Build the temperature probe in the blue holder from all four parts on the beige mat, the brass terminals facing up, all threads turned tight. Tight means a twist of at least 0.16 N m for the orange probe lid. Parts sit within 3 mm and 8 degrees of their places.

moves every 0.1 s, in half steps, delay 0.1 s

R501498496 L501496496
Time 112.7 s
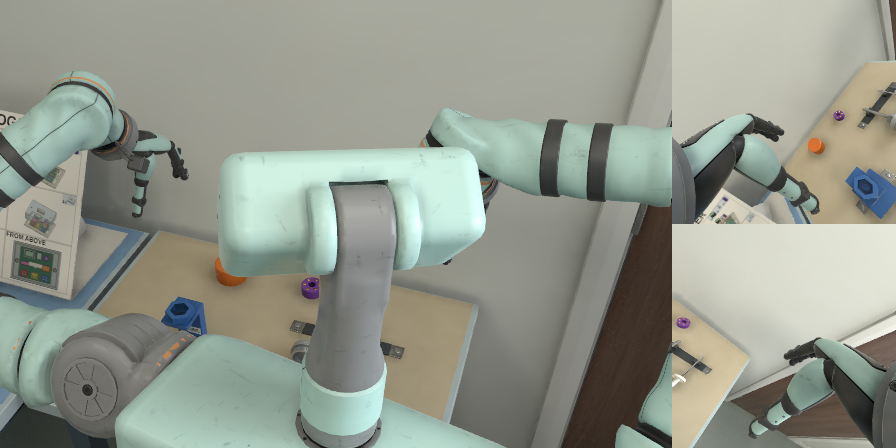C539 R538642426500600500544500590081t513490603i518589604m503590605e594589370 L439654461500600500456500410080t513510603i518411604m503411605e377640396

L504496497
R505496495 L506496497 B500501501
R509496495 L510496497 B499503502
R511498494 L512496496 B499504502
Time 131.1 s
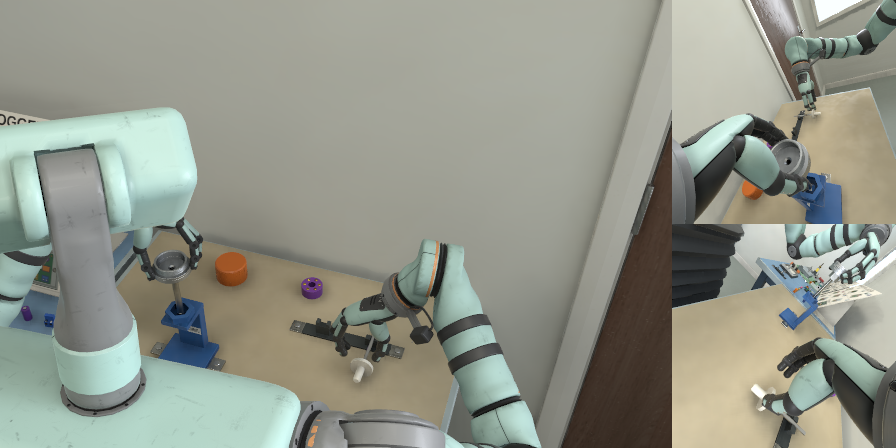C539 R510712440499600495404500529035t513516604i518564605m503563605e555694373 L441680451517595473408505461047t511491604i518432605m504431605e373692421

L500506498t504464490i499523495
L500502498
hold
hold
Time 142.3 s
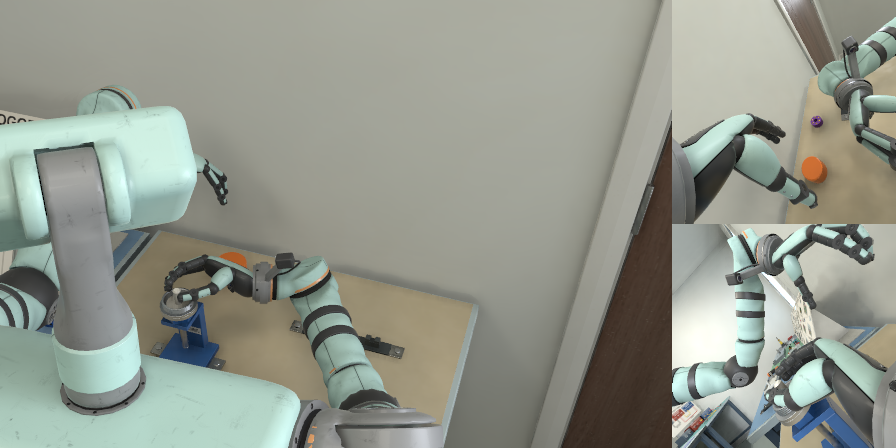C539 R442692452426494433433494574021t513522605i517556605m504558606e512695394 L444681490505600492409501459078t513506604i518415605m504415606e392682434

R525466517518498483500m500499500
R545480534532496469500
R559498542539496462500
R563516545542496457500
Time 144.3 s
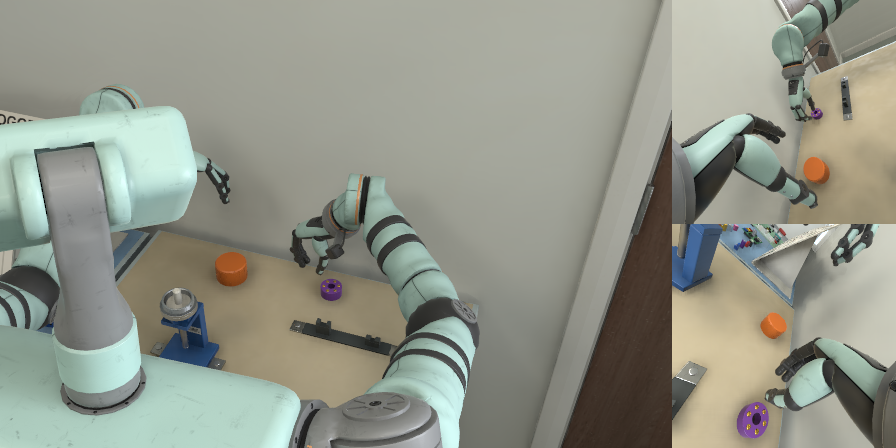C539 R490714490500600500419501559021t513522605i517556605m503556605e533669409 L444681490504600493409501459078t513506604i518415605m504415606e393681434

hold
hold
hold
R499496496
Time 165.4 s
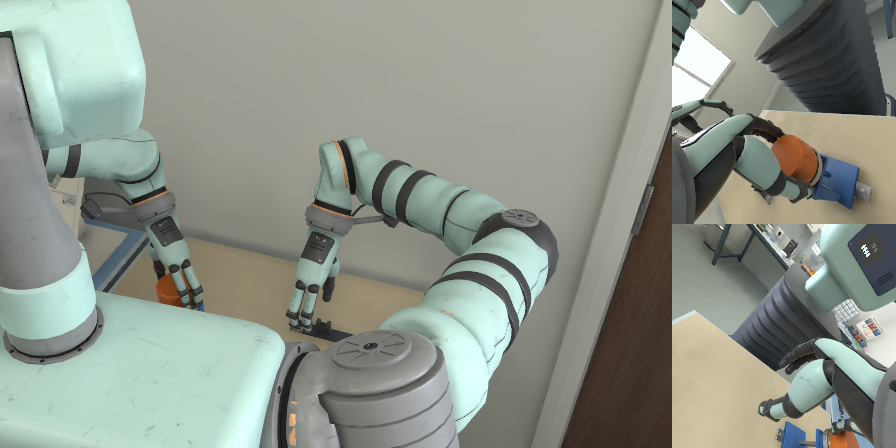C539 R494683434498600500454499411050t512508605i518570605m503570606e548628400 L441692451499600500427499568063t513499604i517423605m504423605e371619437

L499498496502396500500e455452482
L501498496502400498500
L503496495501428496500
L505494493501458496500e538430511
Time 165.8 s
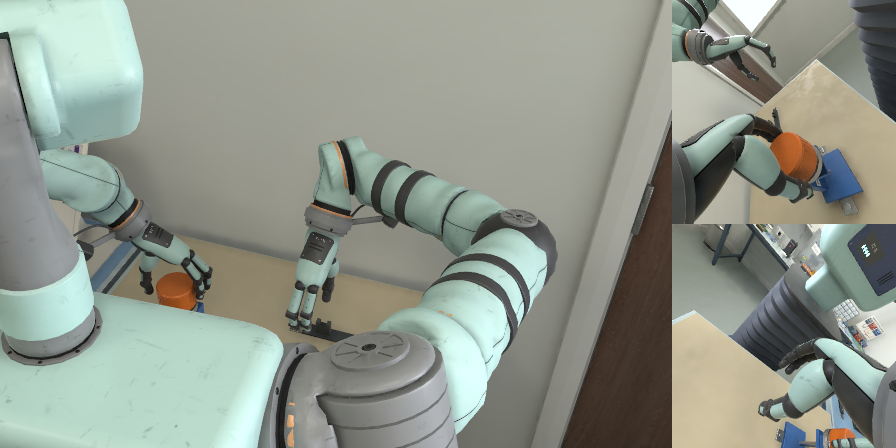C539 R493683434498600500454499411050t512508605i518570605m503570606e548628400 L441692451499600500400499498063t513499604i517423605m504423605e362608433

L501496492500472500500
L501496490498474500500e506488501
Re500506500 L501498492500472500500e469538492
L500496498502470500500e462554489
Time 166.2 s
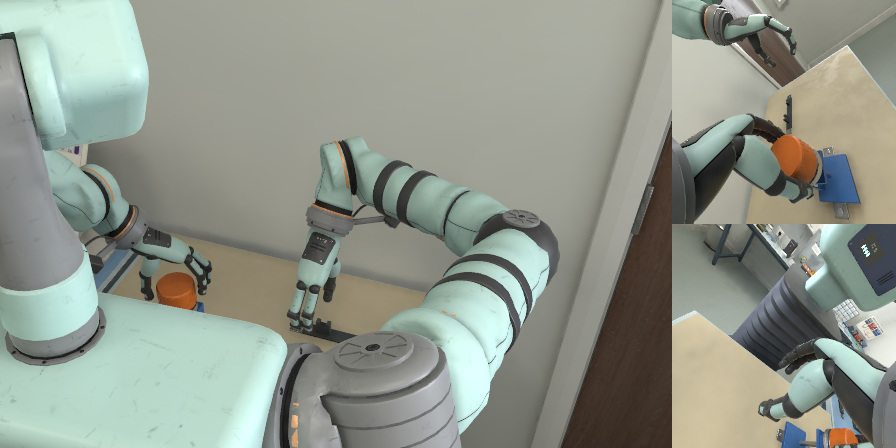C539 R494684433498600500454499411050t512508605i518570605m503570606e548628400 L441692450500600499403500475063t513499604i517423605m504423605e366598434

L500494500502470500500
L499500496500452500500
L502500498500420500500
L502496500502398500500
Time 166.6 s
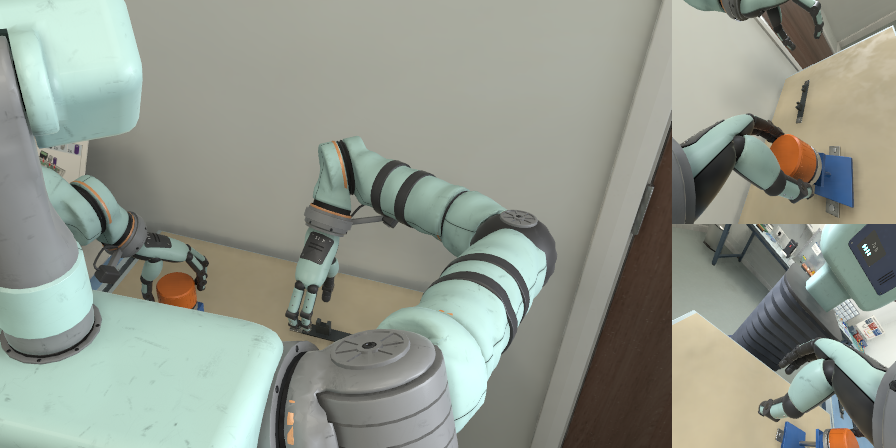C539 R493683434498600500454499411050t512508605i518570605m503570606e547628400 L441692451499600499416499445063t513499604i517423605m504423605e358609431

L502494500502392500500e537554515
L504496497502404500500
L504498497502422502500
L502498498502450502500
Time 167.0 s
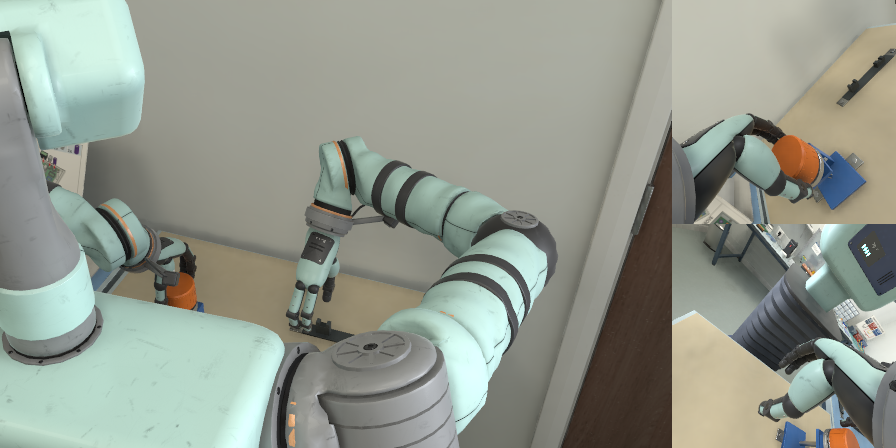C539 R494683434498600500454499411050t512508605i518570605m503570606e547628400 L441692451501600499476500403063t513499604i517423605m504423605e363622433

L499498496502478502500
hold
hold
hold
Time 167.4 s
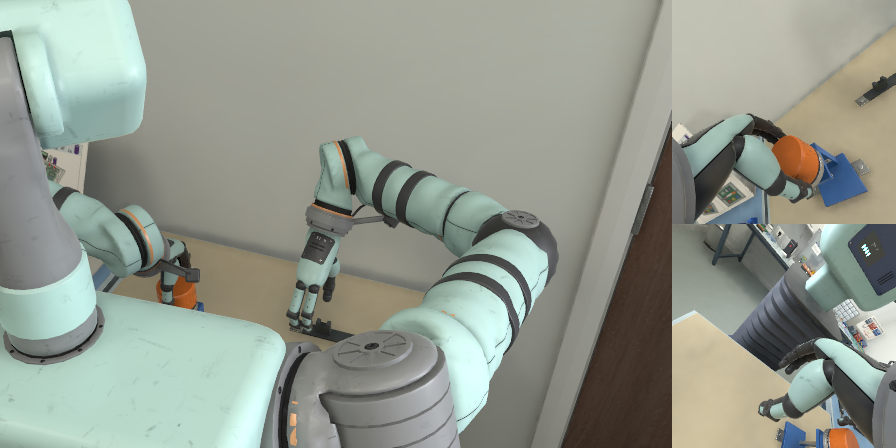C539 R494683434498600500454499411050t512508605i518570605m503570606e547628400 L441692451501600501492501400063t513499604i517423605m504423605e368624435

hold
hold
L502498498
L502498498
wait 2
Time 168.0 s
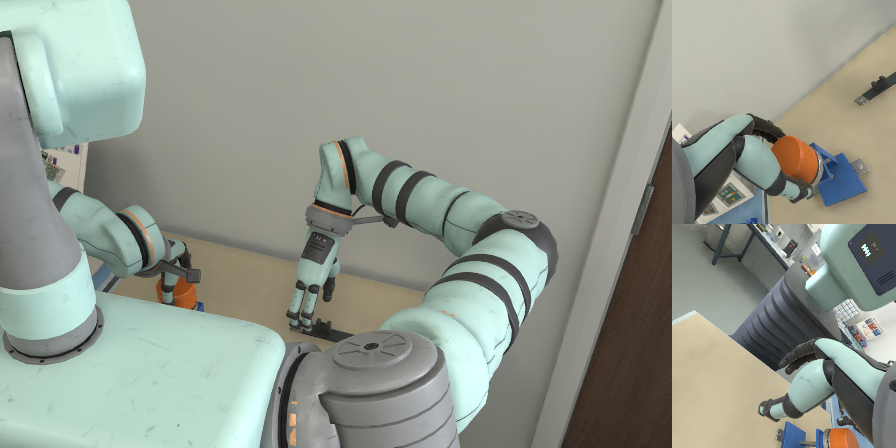C539 R494683434498600500454499411050t512508605i518570605m503570606e547628400 L441692451500600501491501400063t513499604i517423605m504423605e368624435

Lt500496500i500504500m500503500
L500498498498502500500t500490500i500509500m500509500
L500498498498504500500t500487500i500512500m500512500
L502496498500506500500t500488500i500512500m500512500
L502496498502516500500t500497500i500501500m500499500
L499496496500528500500t500490500i500505500m500500499
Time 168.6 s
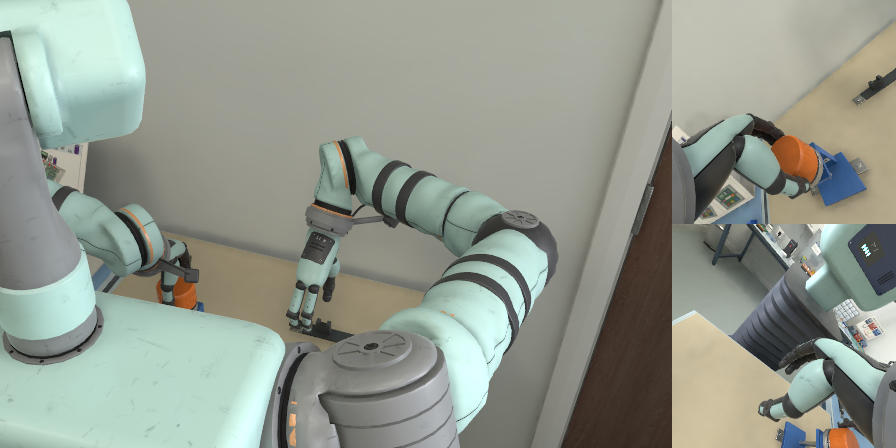C539 R494683434498600500454499411050t512508605i518570605m503570606e547628400 L441692451500600500489500401051t513493604i518430605m503430606e368624435

L499498496500544500500t501482498i500509499m500502498e468480490
L499498496500560500500t501480498i500511499m500505499
L499496496500572500500i500513499m500506499
L500496498500580498500
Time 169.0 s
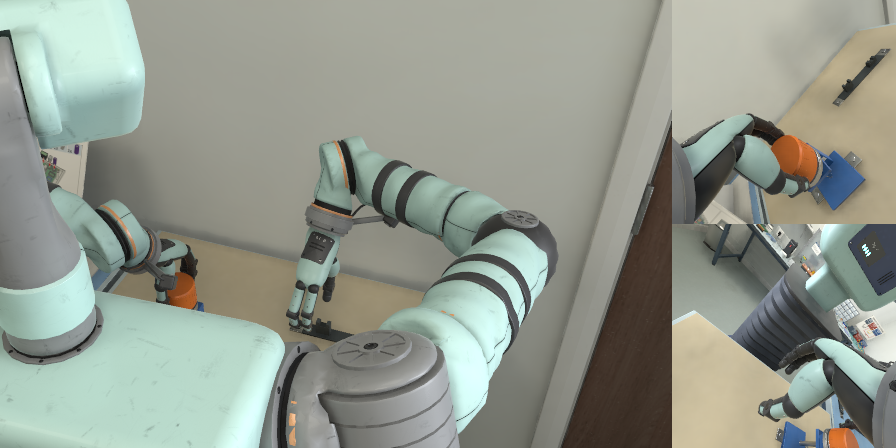C539 R494683434498600500454499411050t512508605i518570605m503570606e547628400 L441692451500600500458500409049t513492605i518430605m503430605e362621433

L499498496498584498500m501507499e485454494
L499498494498584500500
L501498496500572498500
L499496496500554498500
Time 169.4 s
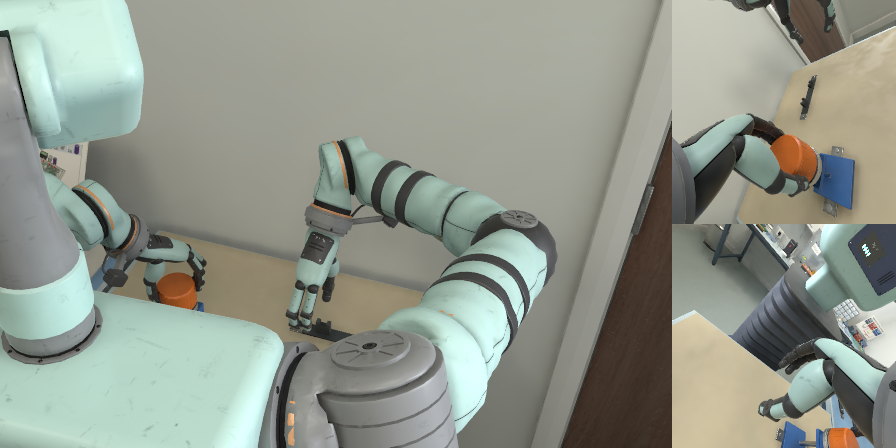C539 R494684434498600500454499411050t512508605i518570605m503570606e547628400 L441692450499600500413499451049t512491605i518429606m503430605e358611431

L500496498500528500500
L502496498500510500500
hold
hold
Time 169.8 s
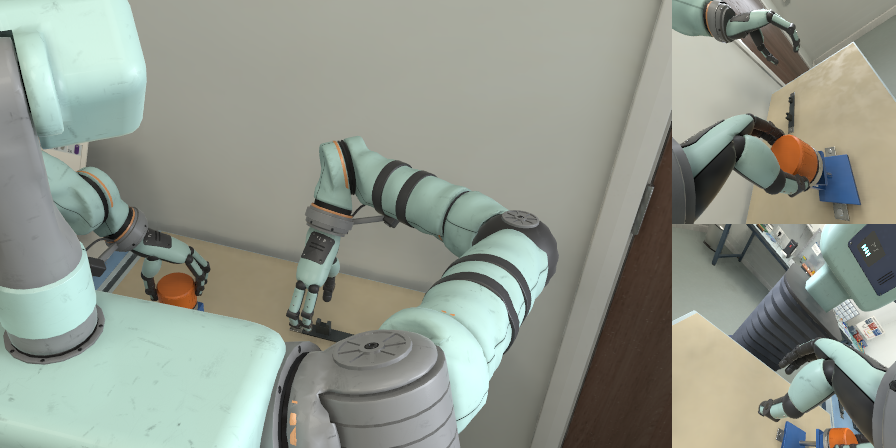C539 R494683434498600500454499411050t512508605i518570605m503570606e547628400 L441692451500600500403500474049t513492605i518430606m504430605e363602433

L499496496500498500500t501486498i499510499m500504499
L501498496500496500500t500495500i500503500m500502500
L501498496500492502500t500501500i500499500m500499500
L501496496500484502500t500501500m500499500
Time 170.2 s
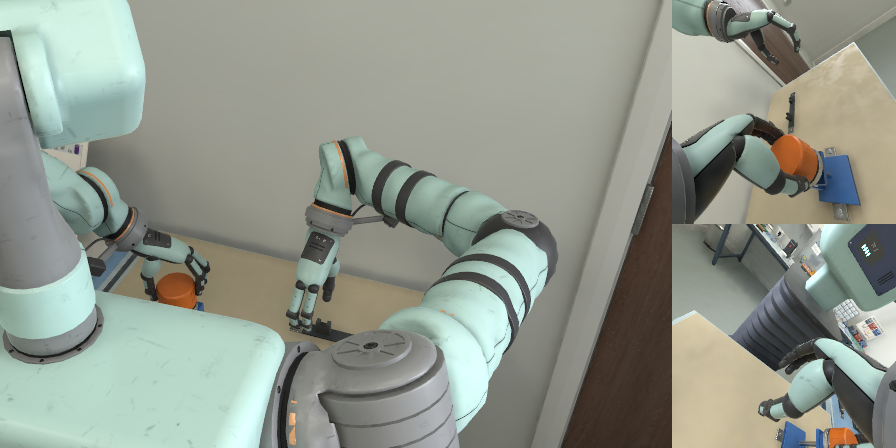C539 R494683434498600500454499411050t512508605i518570605m503570606e548628400 L441692451501600499404500473050t513492605i518430606m504430605e362603433

L499498496500466500500t500501500i500498500m500498500
L500498498500448500500t501502500i500498500m500497500
L500498500502428500500t501505500i500494500m500494500
L500498500502414500500e506556501
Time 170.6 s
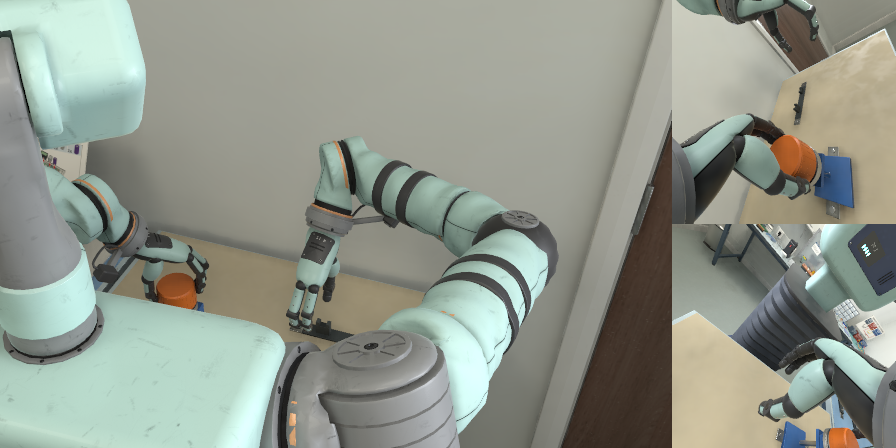C539 R494683434498600500454499411050t512508605i518570605m503570606e547628400 L441692450500600499413499450054t513494605i518427606m504427605e357611431

L502496500502408500500t500503500i500497500m500497500
L504496499502408500500
L502498500502408502500e562534523
L502498498502410502500
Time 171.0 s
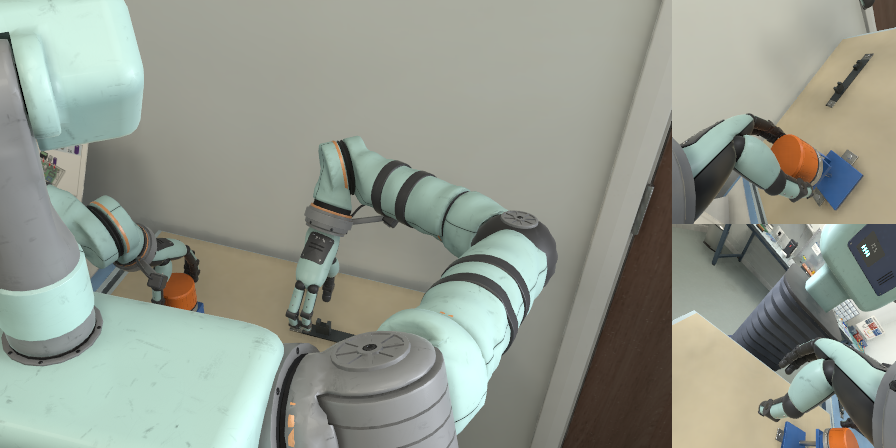C539 R493683434498600500454499411050t512508605i518570605m503570606e547628400 L441692451501600499455499411063t513498605i518423606m504423605e362622432

L502498498502424502500
L502498498500440502500
L499496496500466502500
L499496496
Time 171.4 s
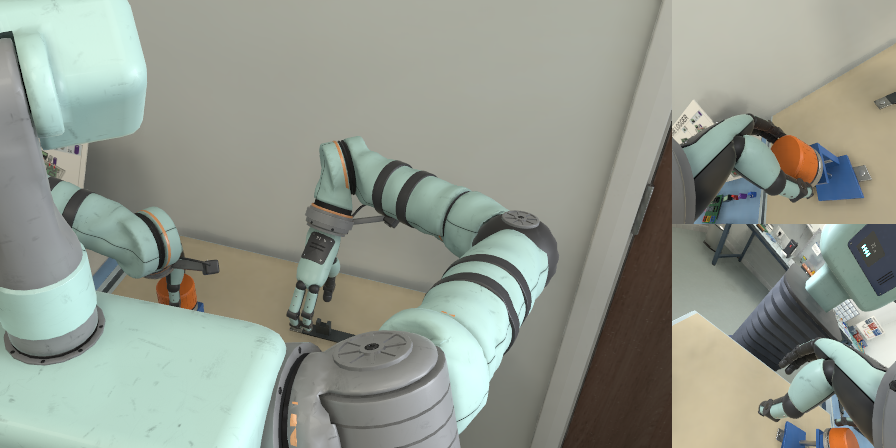C539 R494683434498600500454499411050t512508605i518570605m503570606e547628400 L441692451501600499519499402063t513499605i518423606m504423605e374627436

hold
hold
L500498498t500495500i500504500m500506500
Lt500489500i500510500m500511500
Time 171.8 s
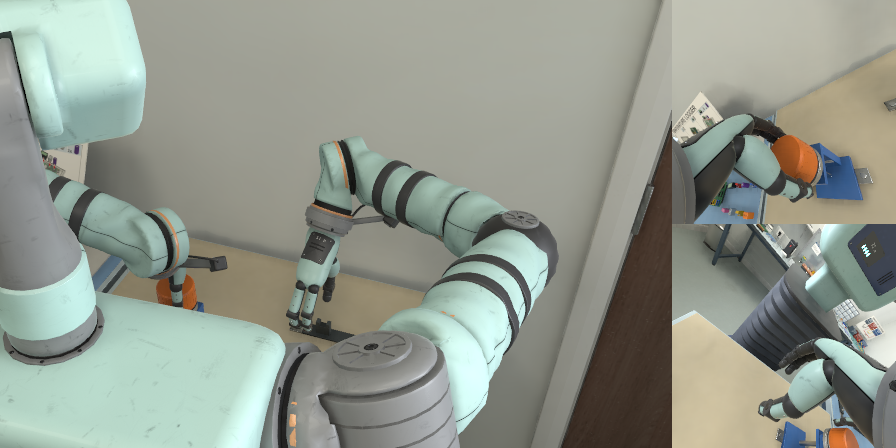C539 R494683434498600500454499411050t512508605i518570605m503570606e548628400 L441692451501600500524499403063t513499605i518423606m504423605e376627437

L500498498500504500500t500488500i500510500m500512500
L500498498500508500500t500489500i500510500m500512500
L500496498500520500500t500497500i499500500m500501500
L499498496500534500500t500490500i499503500m500502499
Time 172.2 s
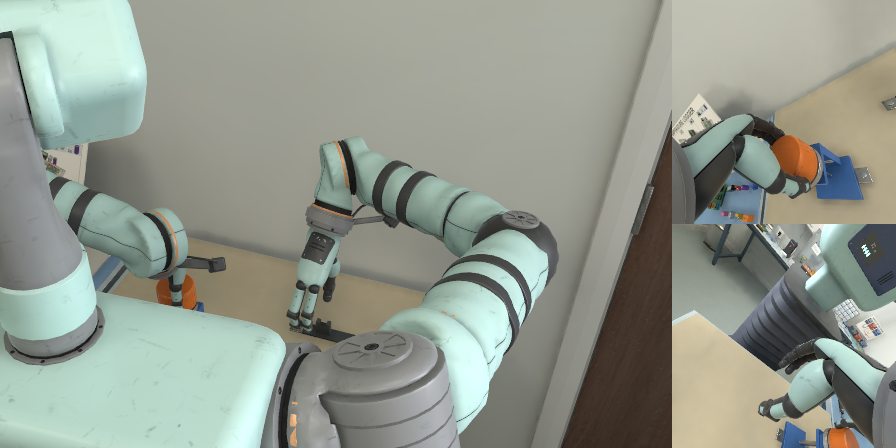C539 R494683434498600500454499411050t512508605i518570605m503570606e547628400 L441692451500600500521500402050t513494605i518430606m503431606e375627437

L499498494500554500500t500482498i499508499m500504498e458490488
L499498496500572500500t499481498i500510499m500506498
L499498496500588500500i500511499m501508499
L497498496500598500500i500512499m501508499e436460477
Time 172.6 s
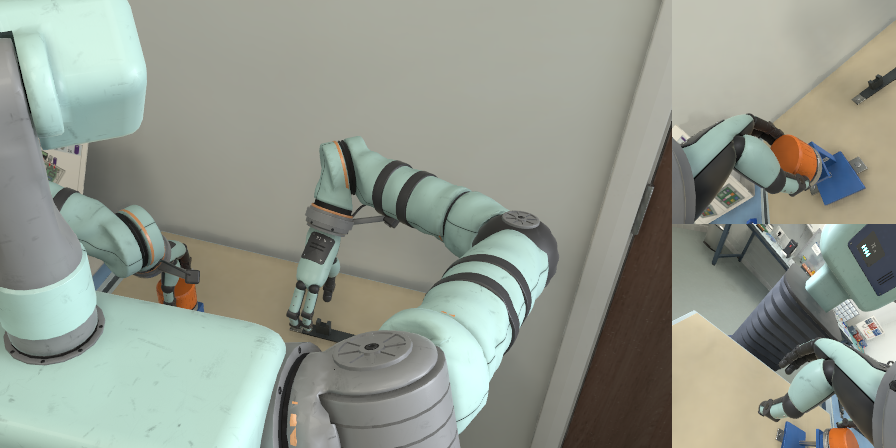C539 R494683434498600500454499411050t512508605i518570605m503570606e548628400 L441692451500600499482499402049t514492605i517430606m503430605e366625434

L497498496500604498500
L497498496498602498500
L497498496498582498500
L497498496500562498500
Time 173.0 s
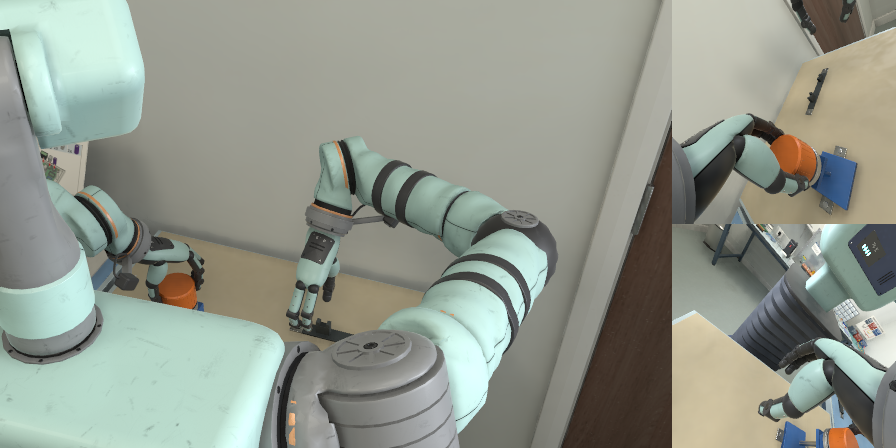C539 R494683434498600500454499411050t512508605i518570605m503570606e547628400 L441692451499600500420499441049t513491605i518430606m503429605e357615431

L497498494498552500500
L497498494498548500500
L496498501500540500500
L498496502502534502500e507502503
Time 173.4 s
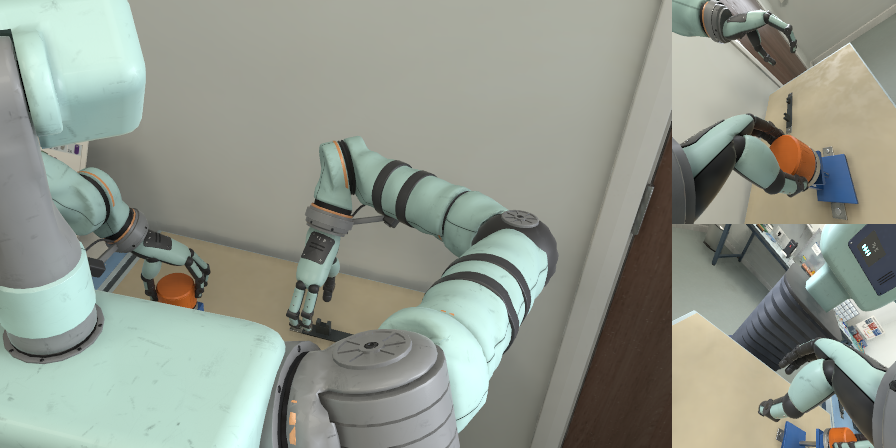C539 R494684434498600500454499411050t512508605i518570605m503570606e547628400 L441692450500600499402500480049t511491605i518430606m503429605e364601434

L498498498500532502500
L495498497498532500500
L497498496500532500500
L498498498500532500500
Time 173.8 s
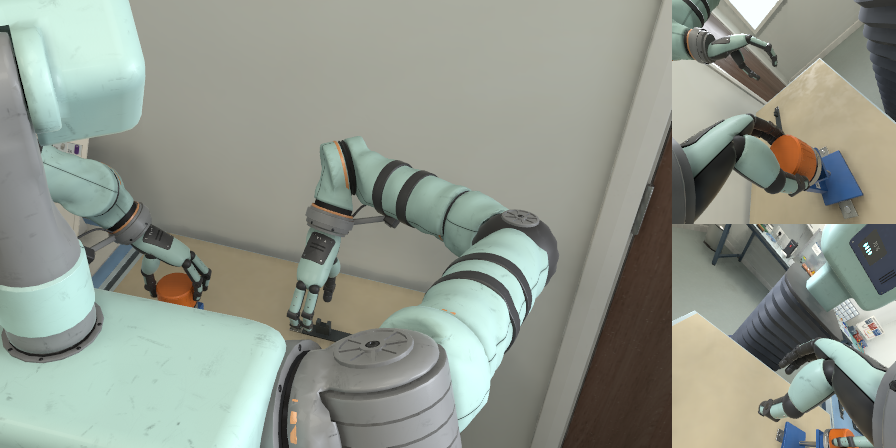C539 R494683433498600500454499411050t512508605i518570605m503570606e547628400 L441692451499600500400499505049t513491605i518430606m503429605e362606433

L498498498500546500500
L498498498500576502500
L496498499500596502500
L498498500498602500500
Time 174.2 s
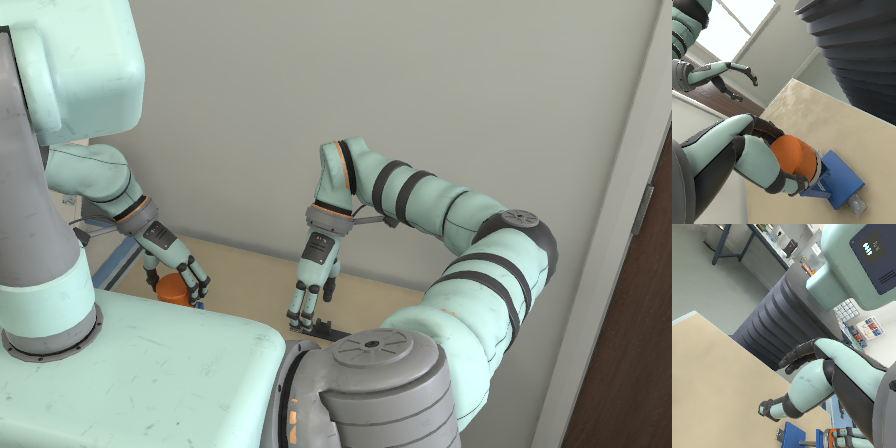C539 R494683433498600500454499411050t512508605i518570605m503570606e547628400 L441692451499600500410499543049t513491605i518430606m503429605e363615434

L498498500500602500500e581518527
L498498500502602502500
L500498498503602504500
L500496500501602504500
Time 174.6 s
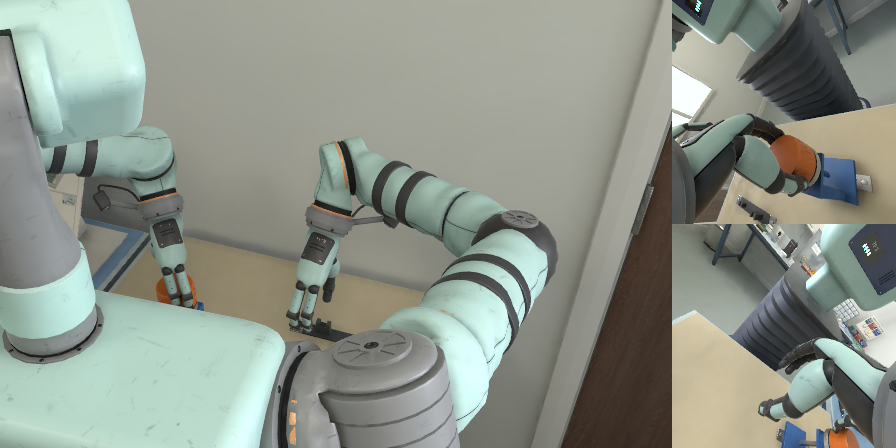C539 R494684434498600500454499411050t512508605i518570605m503570606e547628400 L440692451501600500465500594049t512491605i518430606m503429605e378620438

L500498500500602502500t502483498e582498508
L500498498502602502500
L500496498502602502500
L500496500502602502500
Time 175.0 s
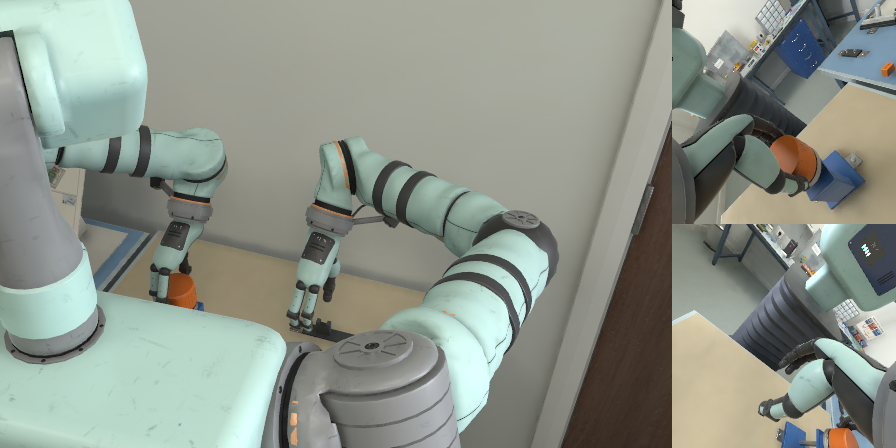C539 R494684434498600500454499411050t512508605i518570605m503570606e548628400 L441693451501600500541500591049t513492605i518430606m503430605e394621440

L500498500502602502500e534494499
L500498498502602502500
L500496498502602500500
L500498498500602500500
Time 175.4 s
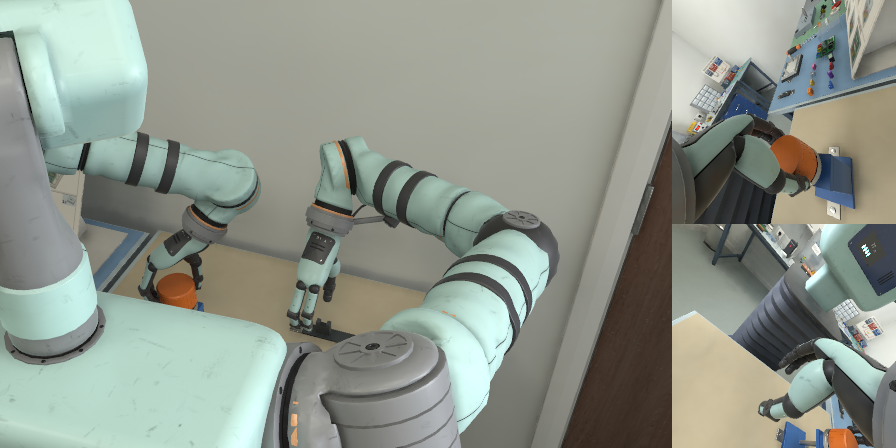C539 R494683433498600500454499411050t512508605i518570605m503570606e548628400 L441693451500600500593500536049t514492605i518430606m503430605e400620440

L500498498500600500500
L500498498502600500500
L500498498502592500500
L500498498500576500500
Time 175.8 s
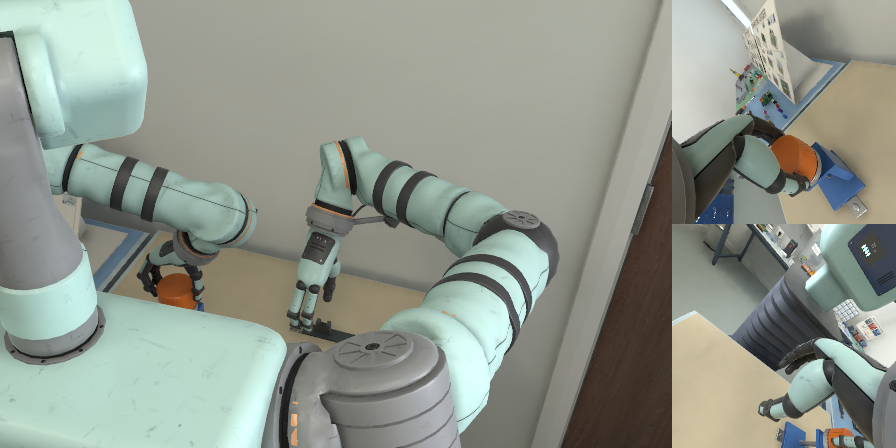C539 R494683434498600500454499411050t512508605i518570605m503570606e548628400 L441693451501600500592499460049t514492605i518430606m503430605e393626440

L500496498500550500500
L500496498502522500500
Lt499482498
L500496498
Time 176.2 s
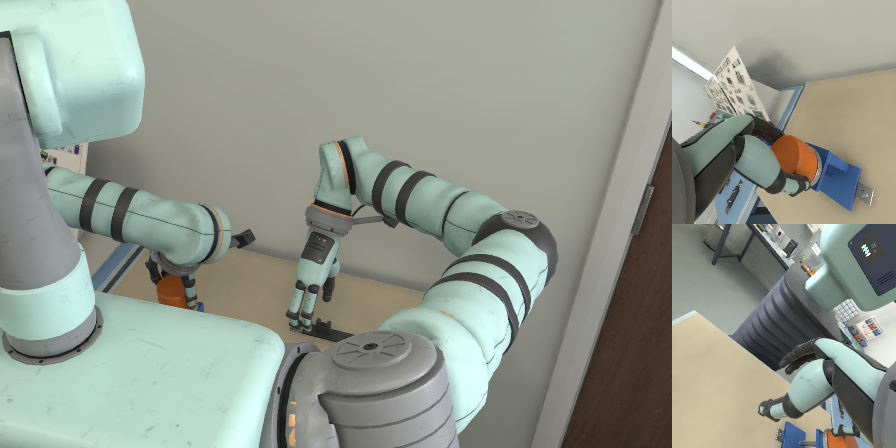C539 R494683434498600500454499411050t512508605i518570605m503570606e548628400 L441693451500600500570499428049t514492605i518430606m503430605e386633437

hold
Lt500491499i500505499m500504499
L498496498500498500500t501500500i500501500m500501500
L500496498500492500500t500501500i500499500m500499500
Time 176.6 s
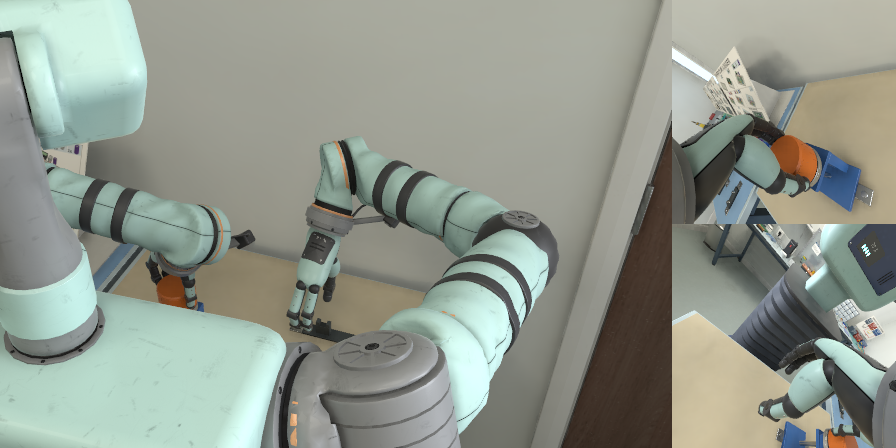C539 R494683434498600500454499411050t512508605i518570605m503570606e547628400 L441693451501600500569500428050t513493605i518430605m503430605e385633437

L500496498500486500500t500501500i500498500m500498500
L500498498500472500500t500501500i500497500m500497500
L500498498500450500500t500502500i500497500m500497500
L500496498500428500500t500505500i500495500m500494500
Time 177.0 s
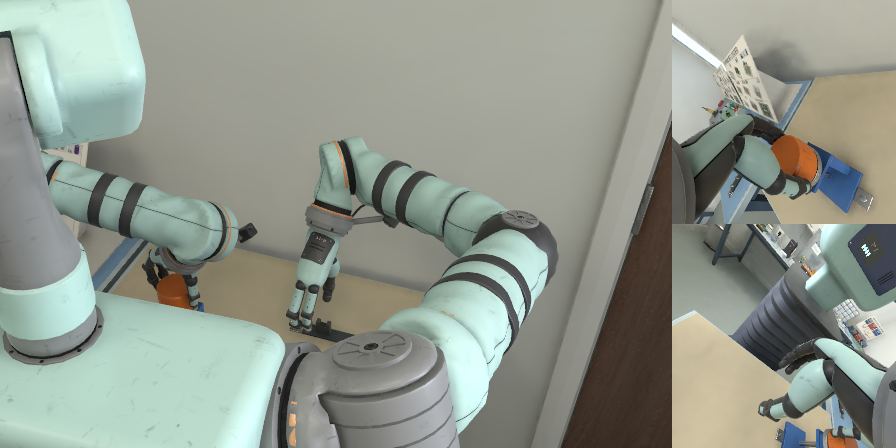C539 R494683434498600500454499411050t512508605i518570605m503570606e547628400 L441693451501600500578499437054t514495605i518428606m503428606e388630438

L498496498498410500500
L498496498498400500500t499502500m500497500e543472504
L498496498498396502500
L497496496500396500500
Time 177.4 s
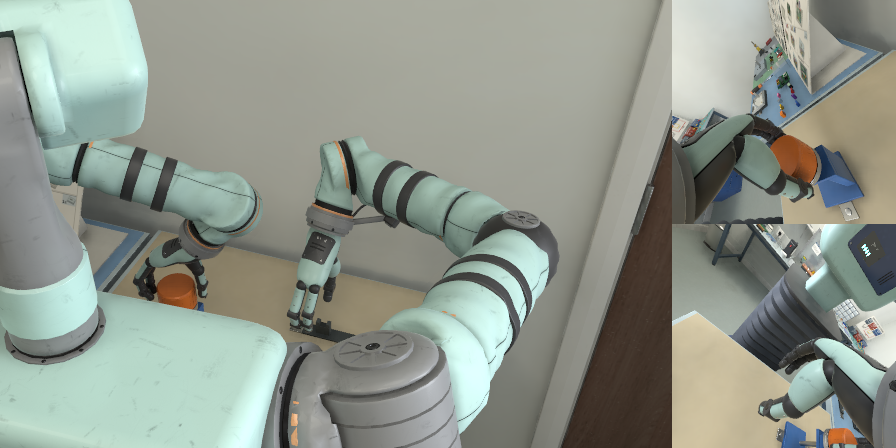C539 R494683434498600500454499411050t512508605i518570605m503570606e547628400 L441693451500600500600500506063t513499605i518424606m503423606e398622440

L497496496500398500500
L495496497498396500500
L497496496500396498500
L498498498500396498500
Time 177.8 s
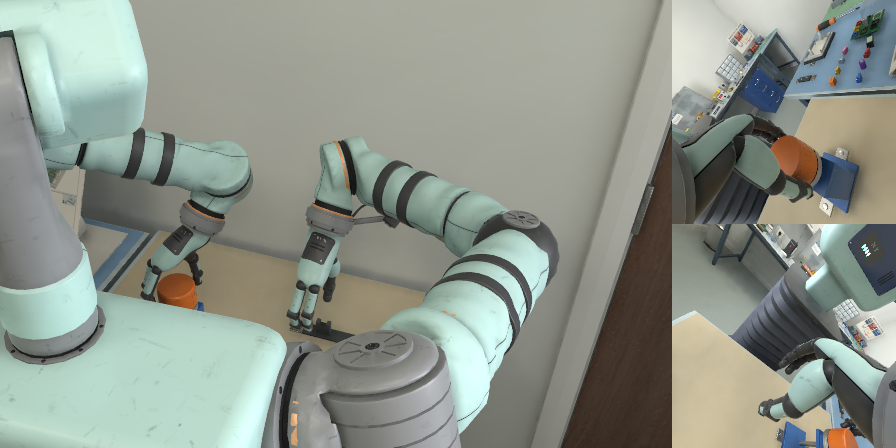C539 R494683434498600500454499411050t512508605i518570605m503570606e548628400 L441693451500600500565500576063t513499605i518424606m503423606e399619440

L497498496500396498500
L497498496500396500500
L497498496500398498500e422516489
L497498496500398498500
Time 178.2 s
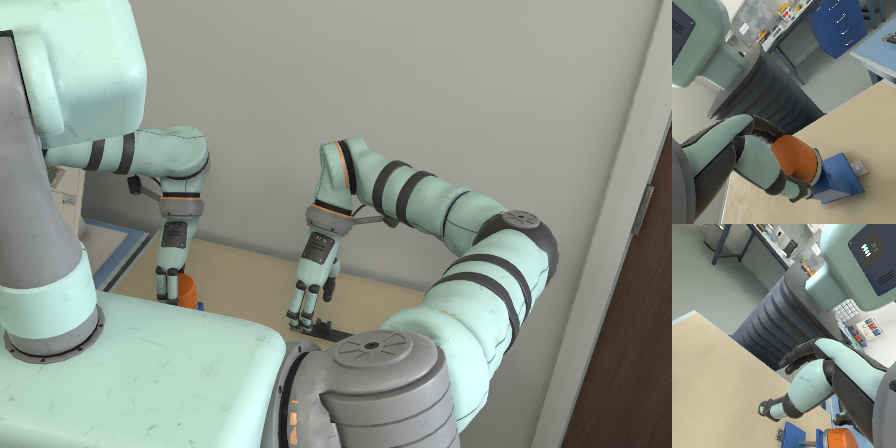C539 R494683434498600500454499411050t512508605i518570605m503570606e548628400 L441693451500600500491500600063t513499605i518424606m503423606e387620440

L497498496500396498500
L497498496502396498500
L499498496502396498500e424480475
L499498496502396498500
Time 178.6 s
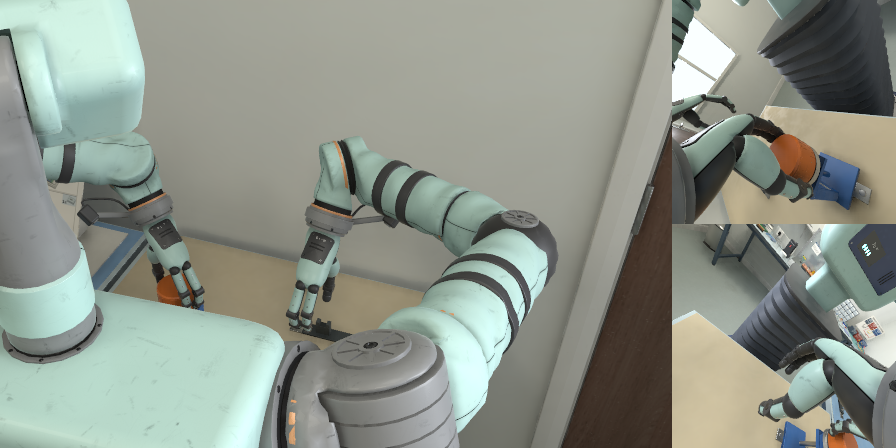C539 R494683434498600500454499411050t512508605i518570605m503570606e547628400 L441693451499600500423499563063t513499605i518424606m503423606e369621436

L500498498502396500500
L501496496502408500500e492430497
L503494493502432498500e513432504
L503494493501450496500e502468500
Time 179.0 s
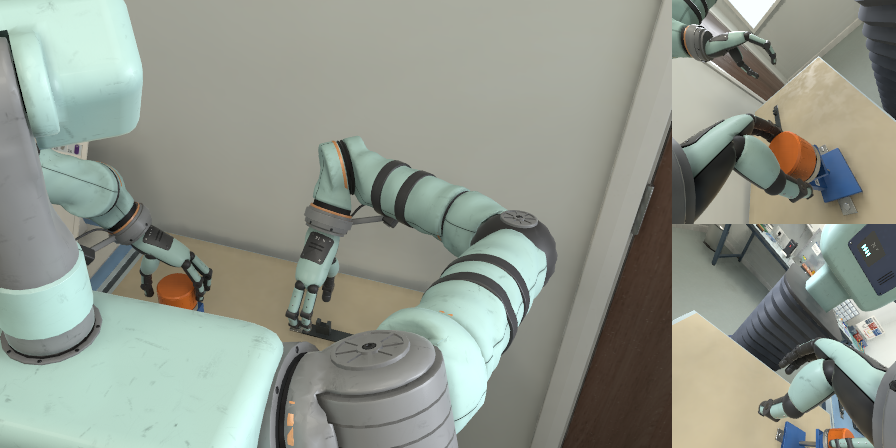C539 R493683434498600500454499411050t512508605i518570605m503570606e547628400 L440693451498600500400499496063t513499605i518424606m503423606e361609433

L503494493502472498500
L501498494500490500500
hold
hold
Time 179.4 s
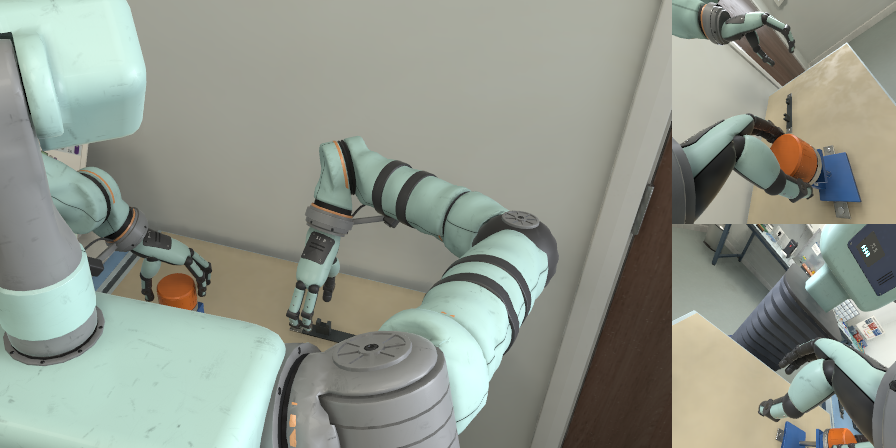C539 R494683434498600500454499411050t512508605i518570605m503570606e548628400 L441693451500600500402500478063t513499605i518424606m503423606e361606432

Lt500498500i500502500m500503500
L501498496500502500500t500492500i500508500m500508500
L499498496500504500500t500489500i500511500m500512500
L500498498500508500500t500489500i500511500m500512500
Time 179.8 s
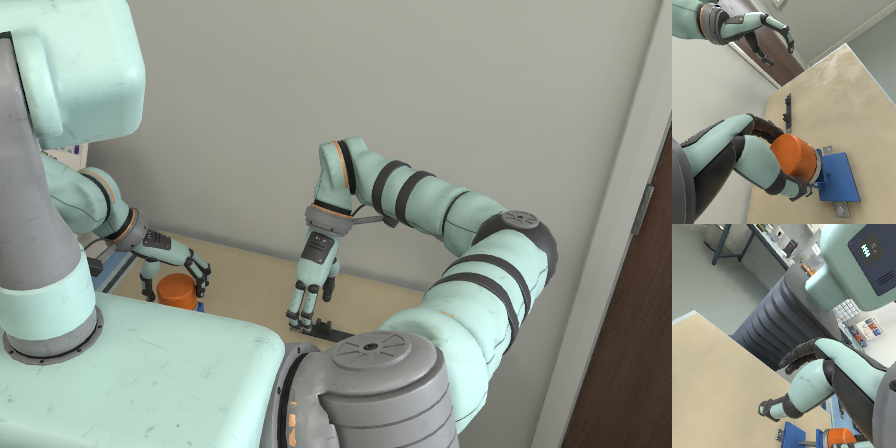C539 R494683434498600500454499411050t512508605i518570605m503570606e548628400 L441693451500600500402500479055t513495605i518427606m503427606e361606433

L500498498500520500500t500499500i499500500m500501500
L500498498500532502500t500494500i499503500m500501499
L498498498502552502500t500487499i499507499m500503498
L497498496500572500500t500482498i500512499m500506498
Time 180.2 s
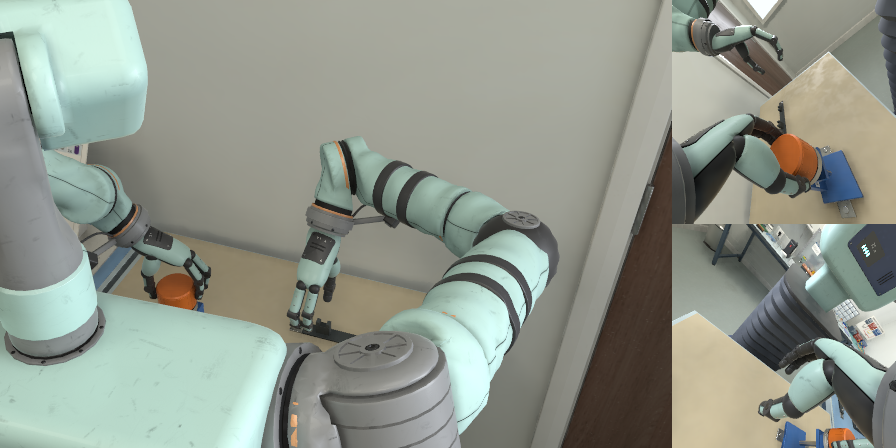C539 R494683434498600500454499411050t512508605i518570605m503570606e548628400 L441693451499600500400499493051t513493605i518428606m503430606e363604433

L497498496498588498500e511566504
L499498496498596498500t500483498i500514499m501509499
L502498498500598498500
L502496498500600500500e574522524
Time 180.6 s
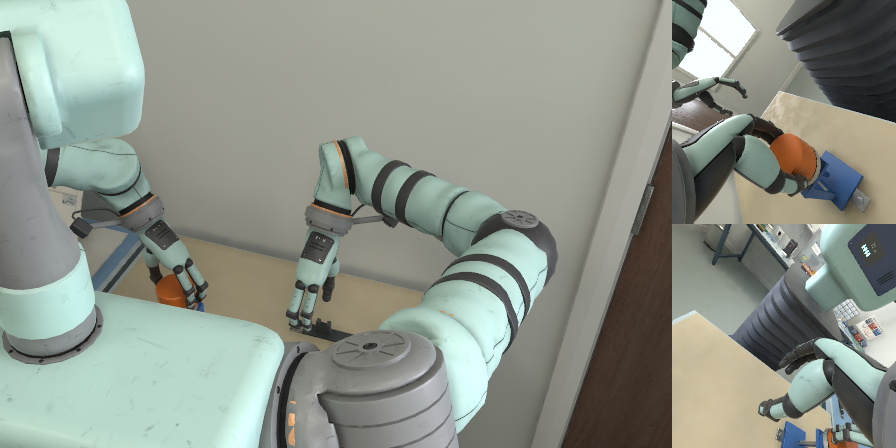C539 R494683434498600500454499411050t512508605i518570605m503570606e548628400 L441693451501600500420500560049t512491605i518429605m503430605e365618434

L499496496500600502500m501508499
L499498496502600502500
L500498498502600502500e585502514
L500498498502600502500
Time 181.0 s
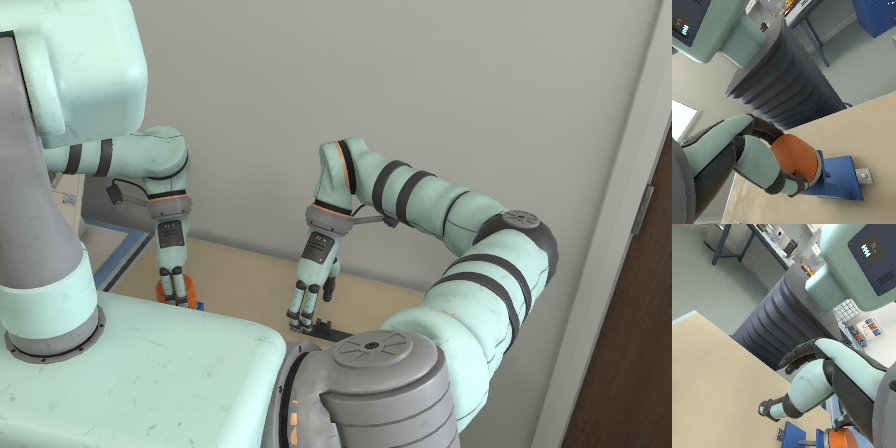C539 R494683434498600500454499411050t512508605i518570605m503570606e548628400 L441693451502600500484501599049t512492605i518430606m503431605e380622439

L500496498502600502500
L500496498503600504500
L500498498503600504500
L500498498502600502500e540494498
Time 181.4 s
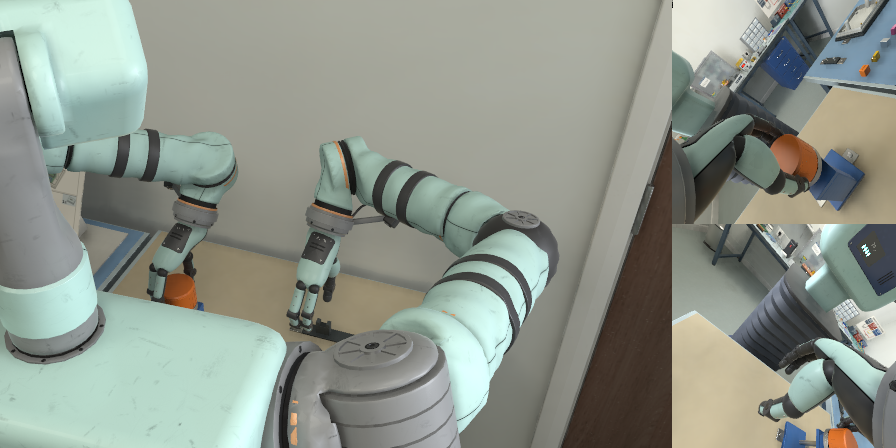C539 R494683434498600500454499411050t512508605i518570605m503570606e548628400 L441693451501600499556500583049t513492605i518430606m504431605e395622440

L498496498502600502500
L498496498502600502500
L498498498502600502500
L498498498502600502500
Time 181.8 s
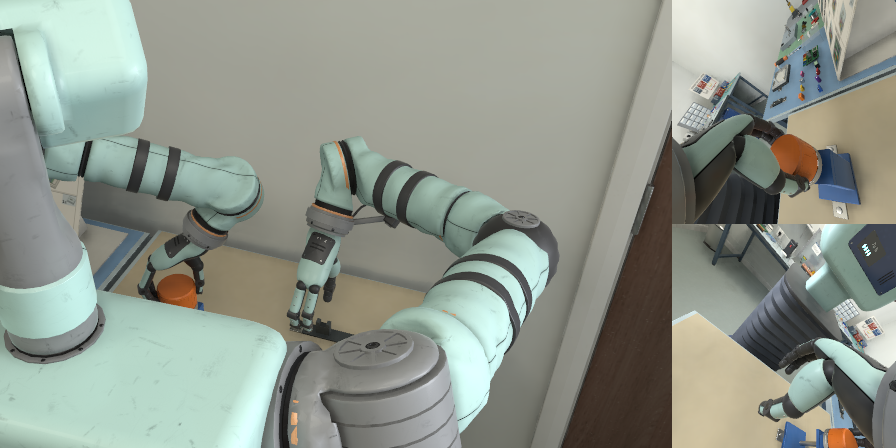C539 R494684434498600500454499411050t512508605i518570605m503570606e547628400 L441693451501600498598500522049t513492605i518430606m504431605e399622440

L500496498502600500500
L500496498502598500500
L500498498504584499500e452552487
L500496498504564499500
